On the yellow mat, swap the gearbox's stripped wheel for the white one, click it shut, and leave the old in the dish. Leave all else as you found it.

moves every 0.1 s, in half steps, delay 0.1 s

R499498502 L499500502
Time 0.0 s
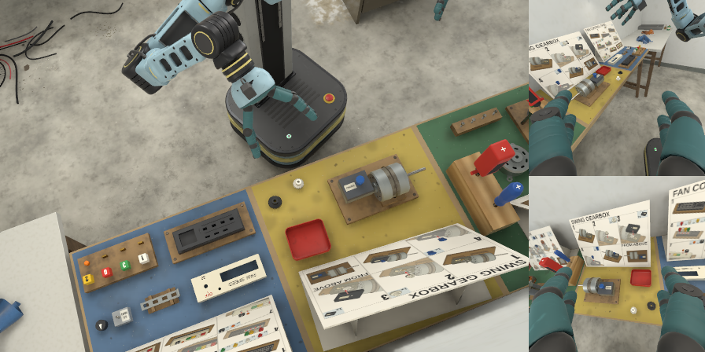C569 R492704349554557439416531455112t519434631i519566631m481566631r481434631e411726403 L568719440444538426423509563112t519566631i519434631m481434631r481566631e584756529

B502499495
B508495484
R499500502 B515490468
L500500496 B521485453
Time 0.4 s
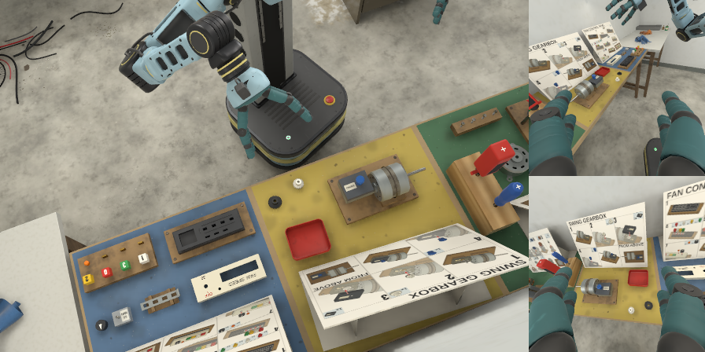C569 R483703345550557435413531460112t519434631i519566631m481566631r481434631e408726403 L565719431439538430427509568112t519566631i519434631m481434631r481566631e586756521

B526481441
B530478433
B531477429
B531478430
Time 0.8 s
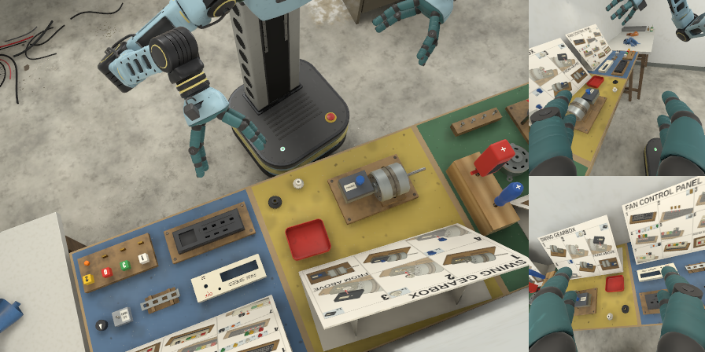C569 R458704334538558428408531476112t519434631i519566631m481566631r481434631e393726405 L554719405428538442440508579112t519566631i519434631m481434631r481566631e590756487

B528480436
B524482445
L501498507 B519486458
B512492473
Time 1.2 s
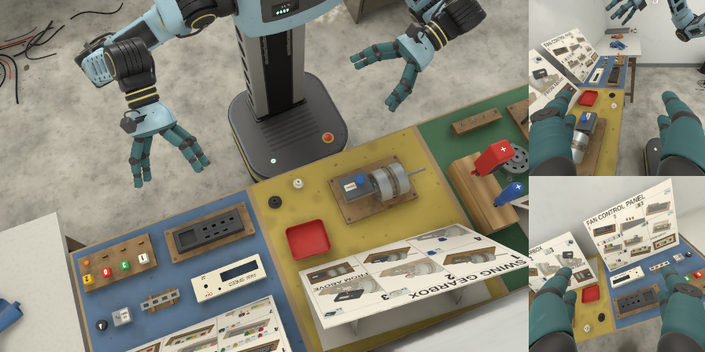C569 R433704328526558422405531491112t519434631i519566631m481566631r481434631e380726409 L538719382420538454454508588112t519566631i519434631m481434631r481566631e589756457

hold
hold
hold
hold
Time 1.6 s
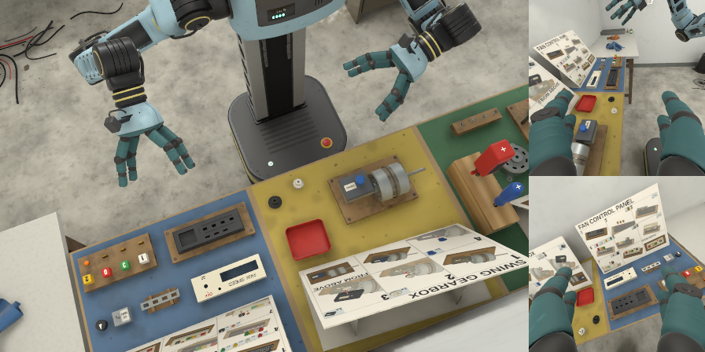C569 R431703329524557422405531493112t519434631i519566631m481566631r481434631e379726410 L537719381419538456455509589112t519566631i519434631m481434631r481566631e588756455

hold
hold
Re510516487
Re521532474
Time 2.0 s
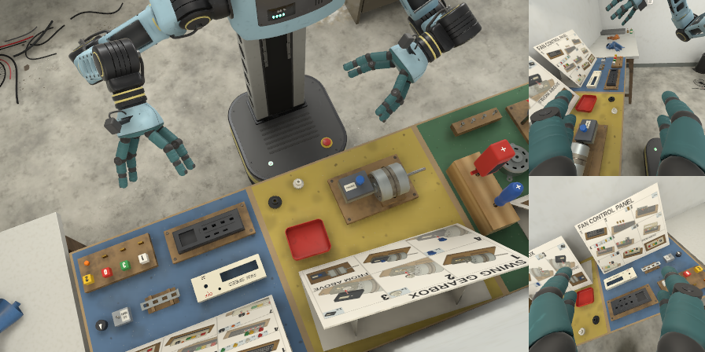C569 R430704328524558422405531493112t519434631i519566631m481566631r481434631e379727410 L537719380419538456455508589112t519566631i519434631m481434631r481566631e588756454

Re532542463
R501498503e541546458
Re546546456
Re552546452
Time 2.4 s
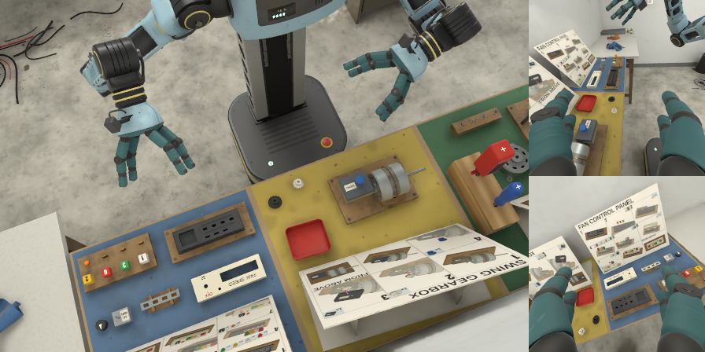C569 R430704329524558422405531493112t519434631i519566631m481566631r481434631e386734403 L537719380419538456455508589112t519566631i519434631m481434631r481566631e588756454

R513502505499498502500t500512500i500488500m500488500r500512500e547538459 L507504499501500498500t500488500i500512500m500512500r500488500
R530508506499492502500e532524474 L517514490504502495500
R557518508498484506500t500511500i500489500m500489500r500511500e517512490 L533530477509502489500t500489500i500511500m500511500r500489500
R583528512499474508500t500510499i500490499m500490499r500510499e508506497 L550546462512504481500t500489499i500511499m500511499r500489499
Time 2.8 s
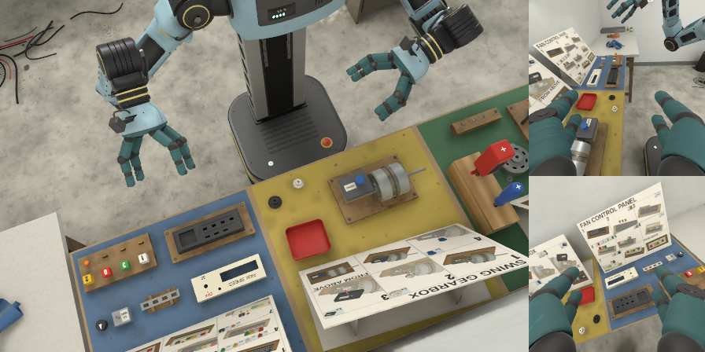C569 R434705329527557423405530489093t519446631i519555632m481555632r481445632e392740398 L539721379420541457456508590093t519554631i519445631m481445631r481555631e589755454

R606536515498468510500t500511500i500490500m500490500r500510500e504502495 L563558450516504476500t500490500i500511500m500511500r500489500
R618542518498464510500t500511500i500489500m500489500r500511500e503498493 L571566442518504473500t500493501i500510501m500510501r500490501
R624544518498462510500t500512500i500489500m500489500r500511500e501492487 L574570440518504471500t500497500i500503500m500503500r500497500
R624544518498462510500t500511500i500489500m500489500r500511500e502486479 L577572438519504469500t500492500i500511500m500511500r500489500
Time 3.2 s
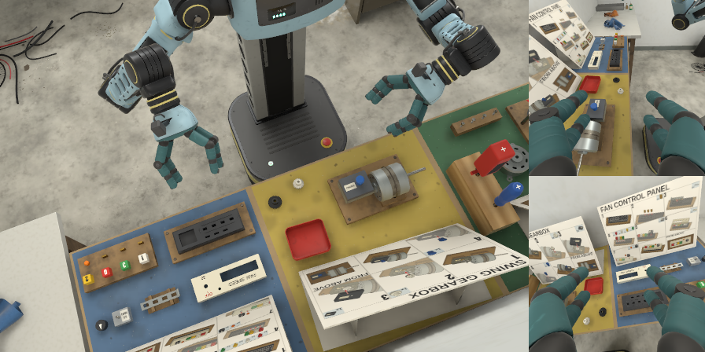C569 R454712332537559428407523471068t519459631i519543631m481543631r481457631e393739397 L551733369425556465460504592074t519545632i519455632m481455632r481545632e593750448

R624544518498462510500t500505500i500489500m500489500r500511500e505480472 L573568443518504471500t500482498i500526497m500526497r500474497
R624544520498462510500t500505500i500496500m500496500r500504500e512480464 L564564448518504473500t500495500i500508500m500508500r500492500
R625544521498460510500i500495500m500495500r500505500e524486456 L551556460514502477500t500507500i500492500m500492500r500508500
R625544521498460510500t500508498i500490498m500490498r500510498e542498450 L535546473508500486500
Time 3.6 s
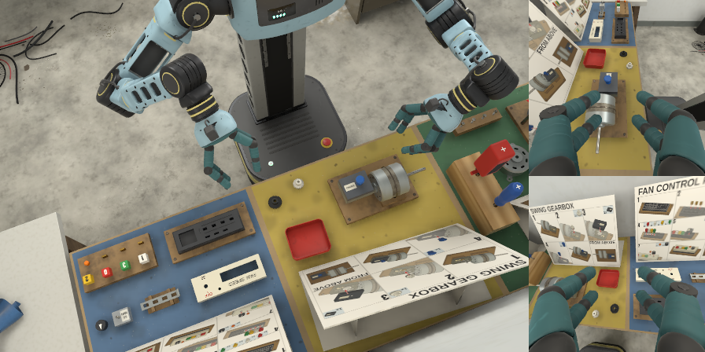C569 R475720335547561436414516452052t519467631i519535631m481535631r481465631e394735391 L562744360434570474464500593054t519537631i519467631m481467631r481533631e596743441

R626544519496460509500t500501500i500497500m500497500r500503500e558512448 L521532487
R626544519496462509500e572520450 L509518495
R625544521498462510500e582524453
R625544521498462510500i500502500m500502500r500498500e586522457
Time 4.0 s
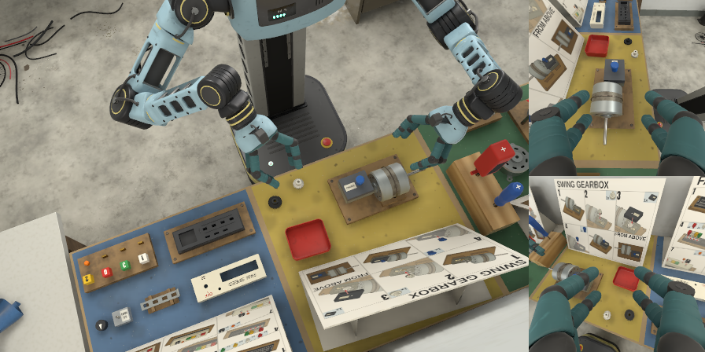C569 R497728338556564447426510434046t519468631i519531631m481531631r481469631e406738382 L565749358436573475463500593071t519544631i519456632m481456632r481544632e596743441

R625544521498460510500e589520463
R625544521498460510500e591518468
R625544521498460510500
R624546520496460509500
